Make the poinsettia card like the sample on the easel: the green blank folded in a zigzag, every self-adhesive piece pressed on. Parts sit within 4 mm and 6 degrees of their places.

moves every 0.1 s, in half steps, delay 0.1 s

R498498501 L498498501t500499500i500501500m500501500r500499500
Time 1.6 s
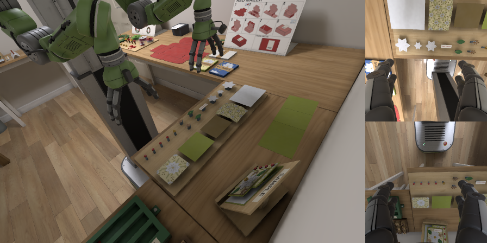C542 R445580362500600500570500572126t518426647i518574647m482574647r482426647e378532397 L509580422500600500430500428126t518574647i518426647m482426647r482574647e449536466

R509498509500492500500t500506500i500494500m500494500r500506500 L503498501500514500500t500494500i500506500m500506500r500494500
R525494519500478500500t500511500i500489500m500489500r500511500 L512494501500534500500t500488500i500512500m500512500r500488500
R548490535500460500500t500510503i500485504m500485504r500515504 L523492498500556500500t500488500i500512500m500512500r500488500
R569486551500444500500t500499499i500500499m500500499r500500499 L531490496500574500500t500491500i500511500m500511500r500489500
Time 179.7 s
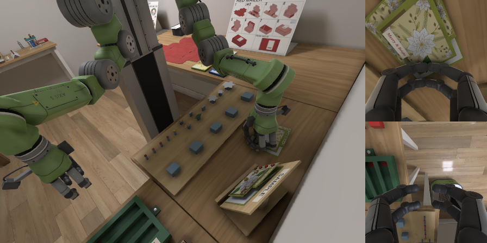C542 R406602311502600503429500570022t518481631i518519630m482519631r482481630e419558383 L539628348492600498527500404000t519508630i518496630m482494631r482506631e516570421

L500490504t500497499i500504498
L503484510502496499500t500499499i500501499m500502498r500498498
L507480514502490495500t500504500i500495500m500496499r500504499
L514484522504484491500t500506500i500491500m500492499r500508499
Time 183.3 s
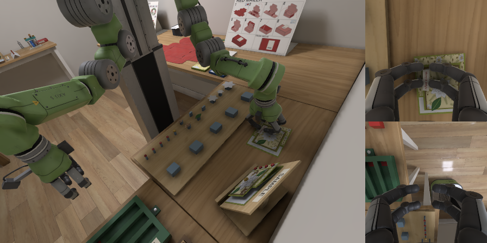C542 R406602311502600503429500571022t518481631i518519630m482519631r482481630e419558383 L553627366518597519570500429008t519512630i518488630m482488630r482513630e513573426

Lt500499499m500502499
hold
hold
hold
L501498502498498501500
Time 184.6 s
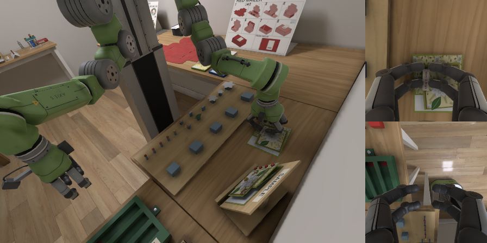C542 R406602311502600503429500571022t518481631i518519630m482519631r482481630e419558383 L553626364517597519576500435006t519511629i518489630m482488630r482512630e514572424

L496500511500512500500
L496502511500512500500
L497502508500508500500
hold
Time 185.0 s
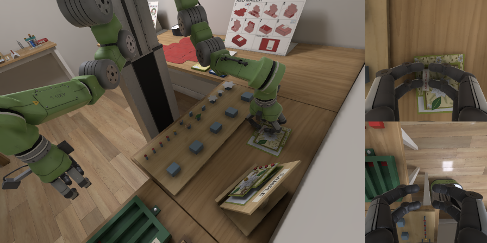C542 R406602311502600503429500571022t518481631i518519630m482519631r482481630e419558383 L553626366518597518571500430006t519511629i518489630m482488630r482512630e513573426

hold
hold
hold
Lt500501501i500499500m500501500r500500499
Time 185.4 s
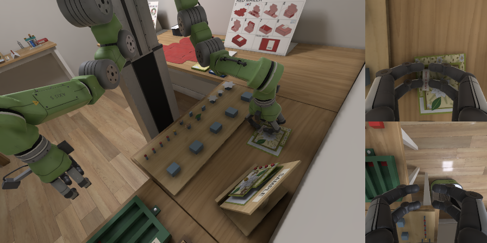C542 R406602311502600503429500571022t518481631i518519630m482519631r482481630e419558383 L552627366519597518570500429006t519511629i518489630m482487630r482512630e513574427

L500498504t500506501i500494501m500495500r500505500
L500496504t500508501i500492501m500493500r500507500
L498494501496500504500r500507501
L496496496490496512500
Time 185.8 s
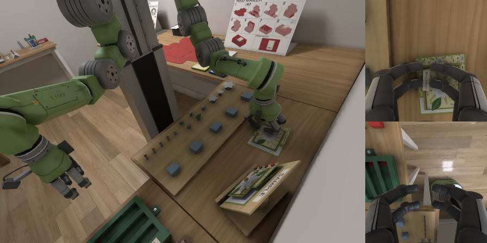C542 R406602311502600503429500571022t518481631i518519630m482519631r482481630e419558383 L552627366519597518570500429015t519516630i518485630m482485630r482516630e513574427

L495500494488492517500i500498500
L494502492486490521500
L494502492486490521500
L492504493486492521500
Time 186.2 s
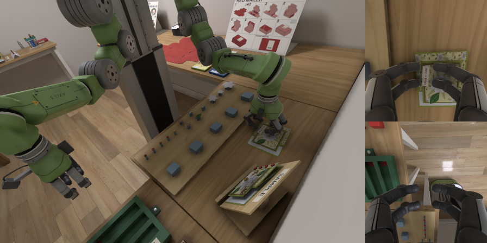C542 R406601311502600503429500571022t518481631i518519630m482519631r482481630e419558383 L551627364507599511573502432022t519519630i518481631m482481630r482520631e515573428

L496502496489494514500
L497500499495496507500
hold
hold
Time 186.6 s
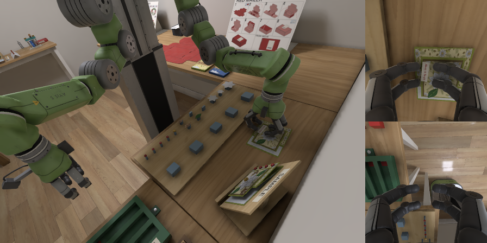C542 R406601311502600503429500571022t518481631i518519630m482519631r482481630e419558383 L550627363496600504576506436022t519519630i518481631m482481630r482520631e518573429

hold
L502502504
L502506504
L499506503
L499506503
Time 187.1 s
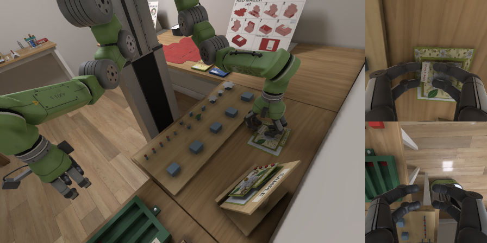C542 R406601311502600503429500571022t518481631i518519630m482519631r482481630e419558383 L550628363496600503576505436022t519519630i518481631m482481630r482519630e518573429

L499510503t500501501
L497510504
L498510505
Lr500501502
